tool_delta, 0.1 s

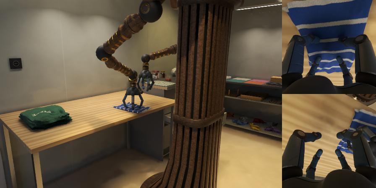R 42 369 1862, 0 100 0, -93 0 -36, 75, tips 0 -47 179, 47 0 179, 0 48 179, -48 0 179. L -70 499 1703, 0 100 0, 2 0 -100, 90, tips 0 55 179, 55 1 179, 0 -55 178, -55 0 179. Base. Camera 1319, 0 22 98, 100 0 0

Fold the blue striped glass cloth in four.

R500500500500500500499t500500500i500500500m500499500r500500500 L500500503500500500501t500500500i500500500m499499500r501500500 B500500500
